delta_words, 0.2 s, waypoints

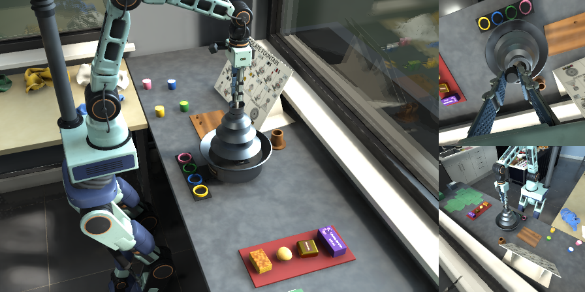R 58 864 1396, -1 100 -1, -28 1 96, 27. Base. Camera 1971, 0 62 79, 100 0 0

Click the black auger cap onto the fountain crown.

R right 2 down 7 away 18 tipaway 0 close 27 B500500500
